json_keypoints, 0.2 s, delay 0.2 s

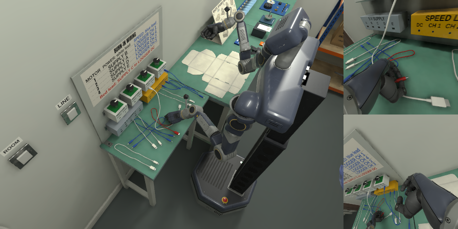R 489 -324 372, 11 87 -48, 93 -26 -26, 6, tips 17 32 106, 18 63 108, 6 43 74, -10 40 66, -21 39 60. L 492 62 -4, 35 -33 -88, -69 -72 0, 1, tips 18 -35 107, 19 -57 108, 6 -44 74, -10 -40 66, -21 -39 60. Base. Camera 70 819 1216, 28 -51 -81, -86 -51 2
{"right": {"points": [475.1, -428.3, 429.5, 476.3, -320.3, 375.6, 500.8, -327.1, 368.9], "thumb": [17.0, 31.7, 106.0], "index": [17.8, 62.6, 107.7], "middle": [6.5, 43.4, 73.7], "ring": [-9.8, 39.9, 66.1], "little": [-21.5, 38.7, 60.0]}, "left": {"points": [449.5, 101.5, 101.5, 484.3, 54.1, -3.6, 498.7, 69.2, -3.6], "thumb": [18.2, -34.6, 106.5], "index": [18.7, -57.5, 108.0], "middle": [6.4, -43.5, 74.0], "ring": [-9.5, -40.5, 65.7], "little": [-21.3, -38.5, 59.7]}, "base": [0.0, 0.0, 0.000]}

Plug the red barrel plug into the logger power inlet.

{"right": {"points": [475.4, -428.4, 429.4, 476.4, -320.3, 375.7, 501.3, -327.3, 368.8], "thumb": [17.1, 31.6, 106.0], "index": [18.1, 63.0, 108.5], "middle": [6.4, 43.7, 73.4], "ring": [-9.9, 39.8, 66.1], "little": [-21.3, 38.6, 60.0]}, "left": {"points": [449.3, 101.0, 97.8, 484.0, 54.0, -7.5, 497.8, 68.5, -7.5], "thumb": [19.2, -46.1, 99.7], "index": [20.9, -45.8, 101.4], "middle": [6.4, -43.5, 71.0], "ring": [-9.5, -40.4, 62.7], "little": [-20.3, -38.7, 56.6]}, "base": [0.0, -0.1, 0.000]}
